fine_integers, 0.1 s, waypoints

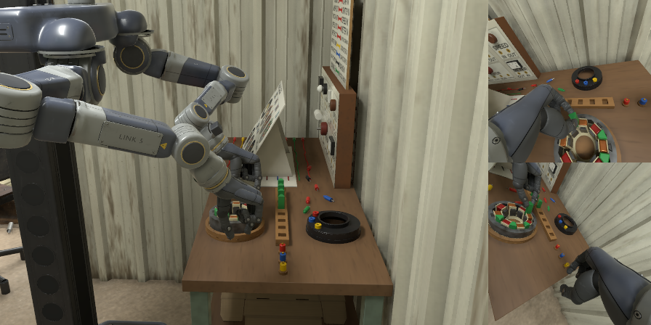R 416 -277 119, 0 0 -100, 82 58 0, 13, tips 15 27 124, 15 67 126, 6 43 74, -10 40 66, -21 39 60. L 426 -18 97, 19 -30 -93, -90 -43 -4, 4, tips 15 -33 124, 16 -59 126, 7 -45 63, -10 -42 56, -22 -42 51. Base. Camera 489 -1177 583, -6 94 -33, 100 6 -1
41601,-27684,11858,-14411,-27910,-28,1335,1536,2678,12403,1518,6682,12554,620,4345,7380,-1014,3986,6605,-2105,3933,5969,42557,-1776,9658,24891,-15754,4883,367,1523,-3335,12388,1562,-5871,12591,688,-4533,6302,-1044,-4225,5603,-2199,-4210,5080,0,0,0

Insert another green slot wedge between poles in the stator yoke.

41600,-27691,11855,-14371,-27917,6,1258,1523,2691,12403,1486,6601,12550,590,4199,7216,-1020,3973,6597,-2074,3939,5981,42586,-1746,9636,24876,-15755,4872,80,1613,-4214,12146,1686,-4970,12250,685,-4536,6297,-1067,-4246,5592,-2123,-4115,5133,-27,26,1
